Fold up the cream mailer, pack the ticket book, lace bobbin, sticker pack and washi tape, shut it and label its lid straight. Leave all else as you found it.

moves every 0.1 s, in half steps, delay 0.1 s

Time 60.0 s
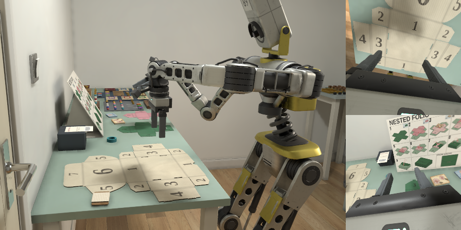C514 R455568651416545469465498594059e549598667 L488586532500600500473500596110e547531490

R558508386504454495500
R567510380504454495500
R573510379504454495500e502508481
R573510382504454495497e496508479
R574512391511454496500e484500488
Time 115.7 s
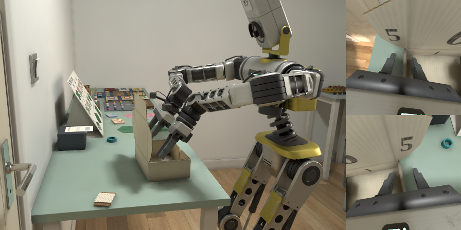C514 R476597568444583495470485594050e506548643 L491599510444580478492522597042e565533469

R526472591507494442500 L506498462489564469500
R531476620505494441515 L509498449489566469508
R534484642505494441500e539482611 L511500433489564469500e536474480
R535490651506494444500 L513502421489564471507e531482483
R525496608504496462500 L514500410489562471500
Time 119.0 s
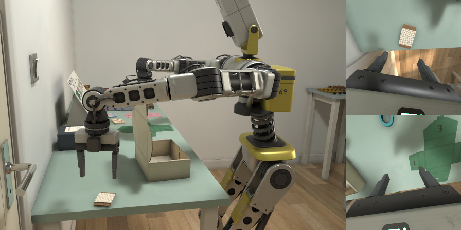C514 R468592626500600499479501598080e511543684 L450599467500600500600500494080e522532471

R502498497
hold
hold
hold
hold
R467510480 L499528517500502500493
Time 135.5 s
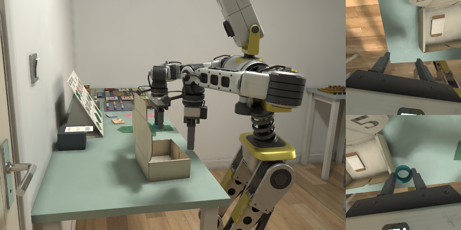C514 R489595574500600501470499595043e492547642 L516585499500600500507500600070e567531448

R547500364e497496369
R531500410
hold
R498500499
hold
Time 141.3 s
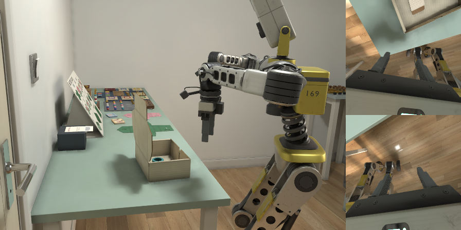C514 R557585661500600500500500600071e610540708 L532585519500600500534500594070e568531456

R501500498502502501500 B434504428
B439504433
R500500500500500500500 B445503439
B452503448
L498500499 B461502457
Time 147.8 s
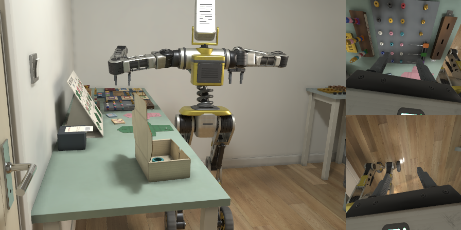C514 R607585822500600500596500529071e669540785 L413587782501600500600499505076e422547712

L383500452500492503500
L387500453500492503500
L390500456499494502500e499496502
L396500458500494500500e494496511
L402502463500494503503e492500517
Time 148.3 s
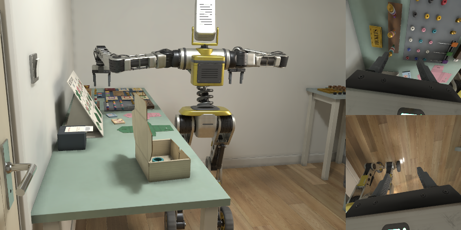C514 R607585822500600500596500529071e669540785 L384587769501600500599499512076e423545710

L408502465500494503500
L418502469499494502500
L425510473499494502500
L437544477500496503500
L449576481500496503500
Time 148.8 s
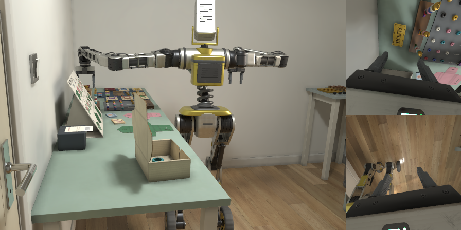C514 R607585822500600500596500529071e669540785 L363591760501600500599499517079e420544717

L469558491
L487522500
hold
hold
hold
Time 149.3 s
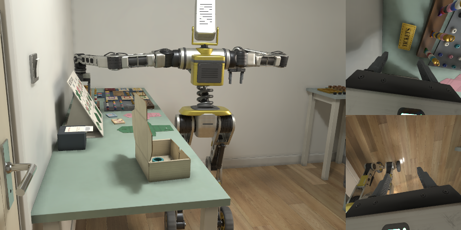C514 R607585822500600500596500529071e669540785 L360599759500600500598500518079e419543719

L498528519500500500493
L496554538500498500486
L496566548
L497566543500498500500
L498566526
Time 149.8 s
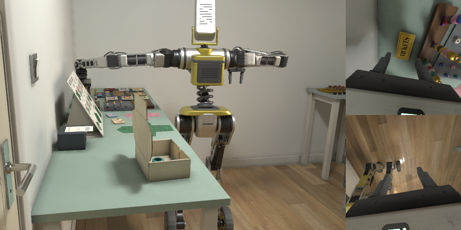C514 R607585822500600500596500529071e669540785 L359611768500600500598500519065e417542727

L497562510
L499548502
L500530500
L500514500
hold
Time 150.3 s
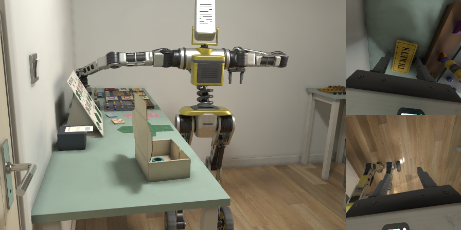C514 R607585822500600500596500529071e669540785 L359622769500600500598500519065e416542732

hold
L501498498500500500479
hold
L500500500
hold
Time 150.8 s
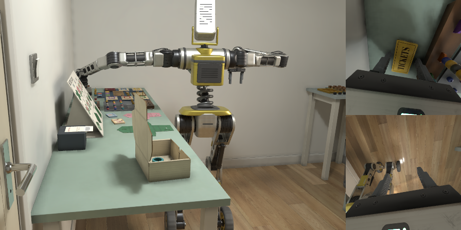C514 R607585822500600500596500529071e669540785 L359622769500600500598500519065e416542732

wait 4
L500500500500500500495
hold
hold
L500454500
L500406500
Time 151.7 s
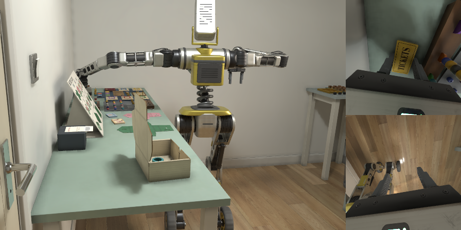C514 R607585822500600500596500529071e669540785 L359622769500600500598500519047e416542733

L501380498
L503380500
L510388503
L527398508e503504490
L558424517e506510476
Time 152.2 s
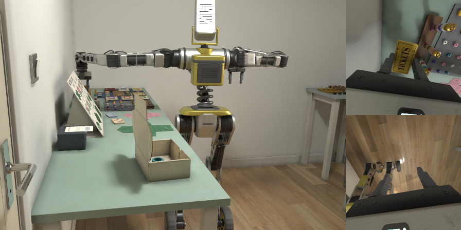C514 R607585822500600500596500529071e669540785 L360592769500600500598500519047e417542725

L582452525498502499500e512516469
L595478528498506499500
L595492530501508498500
L596502529500508497500
L600502531500508497500
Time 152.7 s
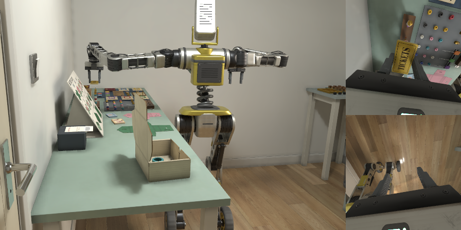C514 R607585822500600500596500529071e669540785 L379583775499600500599501516047e420545718

L601502533500508497500
L603502534500508497500
L607502535500508497500
L609502536501508498500
L610502537501508498500
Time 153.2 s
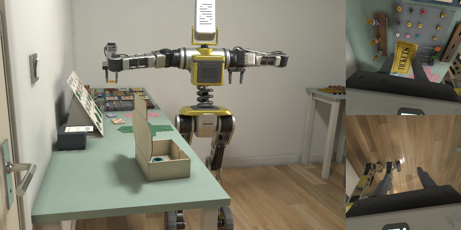C514 R607585822500600500596500529071e669540785 L405583784499600500600501509047e421545715

L615504538500510497500
L619504539500510497500
L621504540500508497500
L624502542500508497500
L627502542500508497500
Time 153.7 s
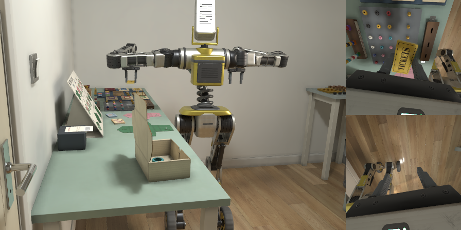C514 R607585822500600500596500529071e669540785 L438583795499600500600501501047e416540729

L630504544500508497500
L625504541500508497500
L582504525
L531502509
hold
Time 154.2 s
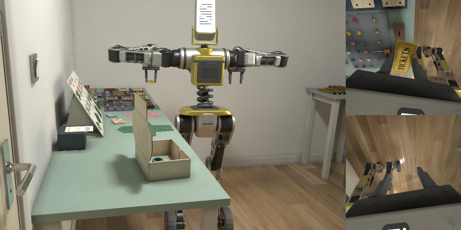C514 R607585822500600500596500529071e669540785 L465584804500600500600500495047e415535752

L500500500
hold
hold
B499500501
B493500504
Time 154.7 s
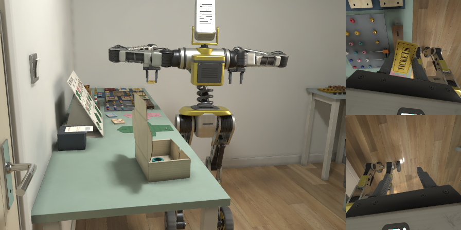C514 R607585822500600500596500529071e669540785 L465584804501600500600499496047e415536751

B482500511
B468499520
B455499527
R500498497 L501498496 B446499533
B440498537
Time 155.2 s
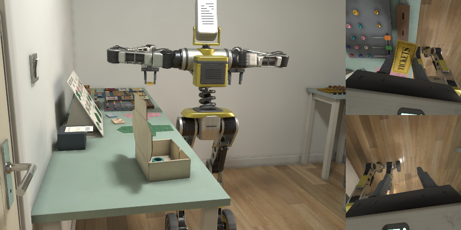C514 R603585809500600500593500537071e668540777 L463584779501600500600499503047e417536724

B436497539
R500500500 B436498539
B438498538
B444498535
L500500500499500502500 B452498530
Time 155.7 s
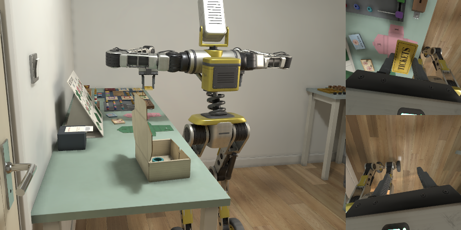C514 R599585783500600500587500549071e667540762 L464584734501600500599499517047e427536673

B463499523
R500502503 L499502504 B475500516
B489500508
B499500505
R500502503 B502500511
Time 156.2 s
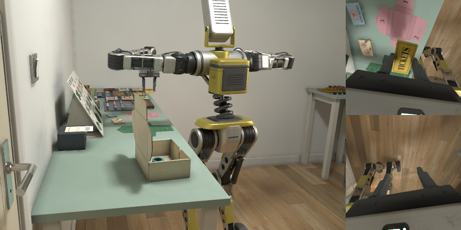C514 R598585775500600500584500554071e667540756 L466584719500600500597500523047e432535656

B502500521
B502500532
B503500541
R497500500 L500500500 B504500550
B504500558
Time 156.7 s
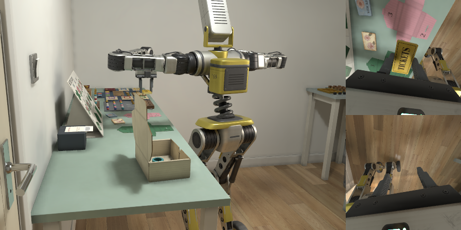C514 R585585780500600500577500564071e656540771 L461584708500600500594500534047e435535641

L500500497 B504501565
B505501571
R499500502 B506500575
R499500502 B506500579
B506501581
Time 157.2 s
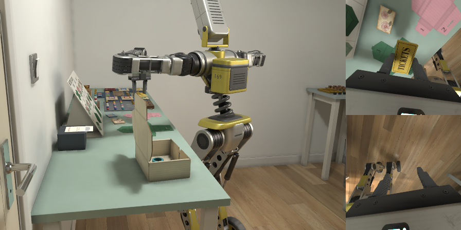C514 R556585786500600500557500582071e627540795 L456584683500600500582500558047e448536612

B506501583
B506500583
B506500581
B506500578
B506501575
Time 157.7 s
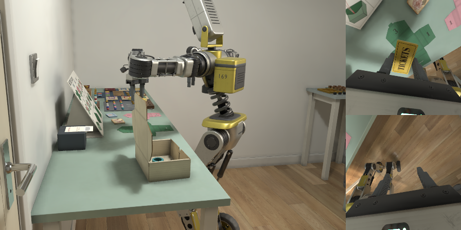C514 R523585782500600500530500595071e588540812 L458584654500600500561500580047e472536584

B506501570
B505500563
B504500556
B503500549
B503500540
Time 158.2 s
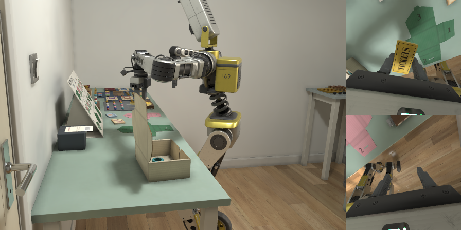C514 R499585772500600500508500600071e556540816 L465584633500600500541500591047e494536568

B503500530
R502500501 L499498502 B502500520
R502500501 B501500511
L499500502
R502500501
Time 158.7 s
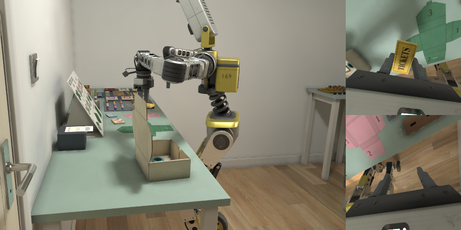C514 R493585769500600500501500600071e546540816 L467584628500600500535500594047e501535564

hold
hold
R494502495500498500503
R457512477498490506500
R417522457497482513506
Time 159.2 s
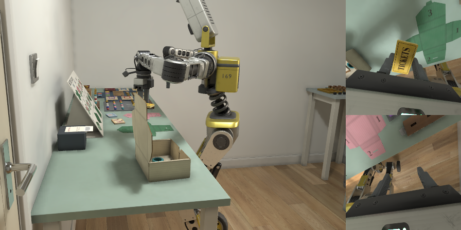C514 R490586767498600500498500600074e543541816 L467584628500600500535500594047e501535565

R397528443496478515500
R394528441496478515504
R396528442495478516500
R394528441497478518504
R394528441497476518500e425516460
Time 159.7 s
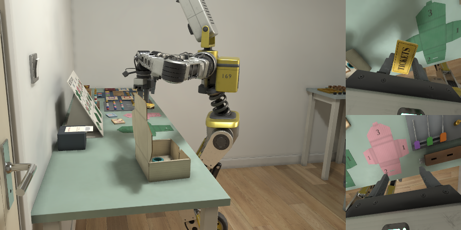C514 R462593752485599495478502598087e518548808 L467584628500600500535500594047e501535565

R395526439497476518504e429514455
R396524442497478518500
R396526442495478516505
R396528442495478516500
R402526444495478516500
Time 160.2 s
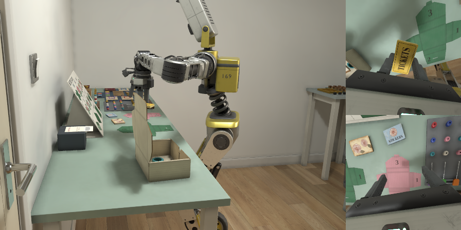C514 R435601736474596487458501591096e501553794 L467584628500600500535500594047e501535565

R436514466497486513500
R476504489
hold
R502500501500500500500
hold
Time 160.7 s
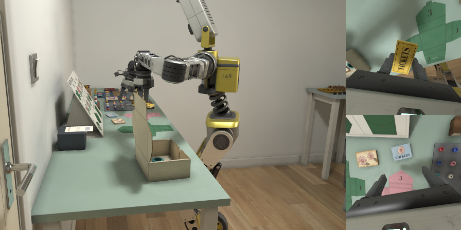C514 R427602732470594484452500588096e497555789 L467584628500600500535500594047e501535565

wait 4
R499500502
hold
R499500502
hold
hold
R477520487500500500496 L516506457500490500500
R451540475500500500492 L534510413500482500500
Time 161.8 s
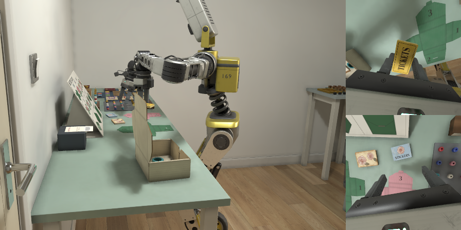C514 R426603732470594484453500588096e497555789 L467584627500600500534500594047e501536565

R441548465 L544514390500478500500
R443548469 L543514392500478500500
R456554479 L542514393500478500500
R473556486 L540514392498478499500e622522506
R485544491e493514477 L542514393498478499500e609522516
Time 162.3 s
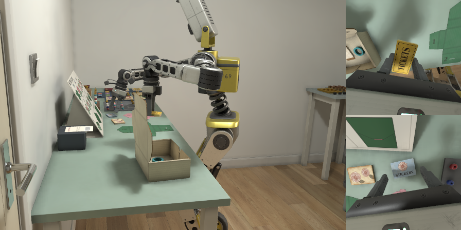C514 R413618725470594484452500588088e488561774 L479588596500600500513500599047e541542559

R489530494499500502478 L542512393498476499500e597518522
L542512393499476502500
R500506500500500500500 L542514393500478500500
L540514392498478499500e556504523
L540514392498478499500e543508520
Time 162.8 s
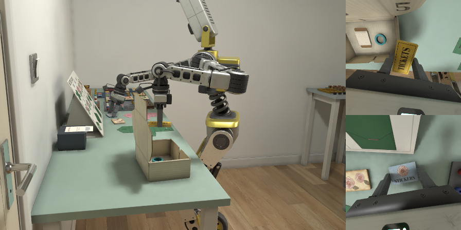C514 R411621724470594483452500588069e488562772 L490592567500600501492499600047e562544565

R501502498500500500495 L542514393498478499500e531508516
L542514393497478500500
L540512392499478502500
R500494500 L537510400499478502500
R500454500 L523508437498486499500
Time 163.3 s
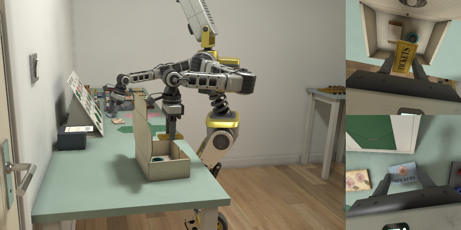C514 R412621724470594484452500588069e488562773 L501595539499600501472499596047e568545568

R497406500
R499386502
R502396501500498500500 L499498502
R511422506500496500500
R520448513500492500500e508472526
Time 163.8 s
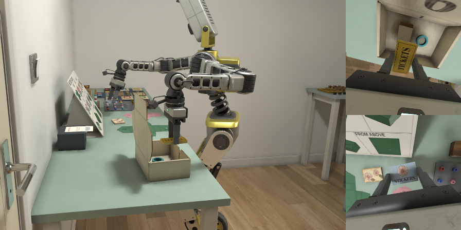C514 R412597724470594483451500587069e487552776 L502596537500600500470500595047e567544568

R536466525501492498500
R552470535501492498500
R570474547500492500500
R584476557500490500500
R600480567498490499500
